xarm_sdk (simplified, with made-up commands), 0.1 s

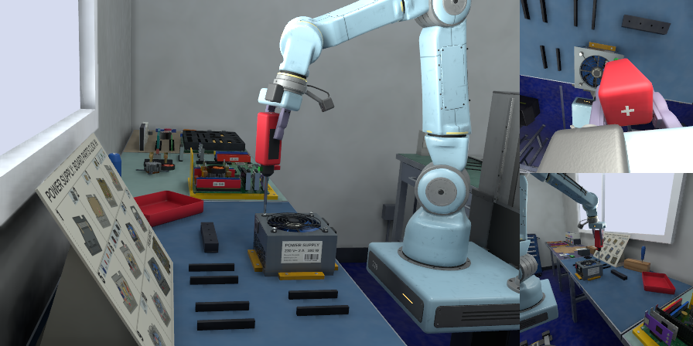R 470 41 268, 22 9 -97, 36 -93 0, 41. Base. Camera 692 1067 411, -18 -96 -21, -98 17 6
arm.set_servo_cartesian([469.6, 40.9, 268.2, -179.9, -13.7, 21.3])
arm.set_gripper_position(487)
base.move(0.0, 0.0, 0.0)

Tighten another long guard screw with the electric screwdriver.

arm.set_servo_cartesian([468.3, 40.6, 277.8, -180.0, -13.7, 21.9])
arm.set_gripper_position(377)
base.move(0.0, 0.2, 0.0)
